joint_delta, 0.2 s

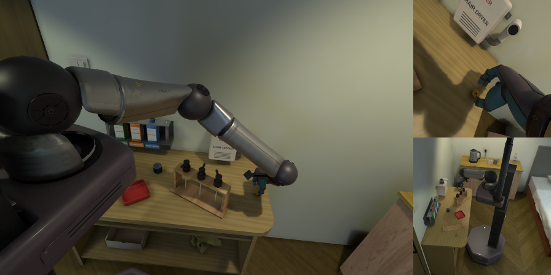R joints 21 107 -62 56 -49 -72 57, 536 -354 39, 7 -2 -100, 92 40 6, 34, tips 15 23 124, 24 72 125, 6 73 125, -10 40 66, -21 39 60. Torso joints 792. Base. Camera -127 -327 676, 79 25 -55, 35 -93 8

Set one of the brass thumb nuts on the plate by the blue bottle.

R514519506470505518497502t500498500i500501500m500499500r500500500l500500501
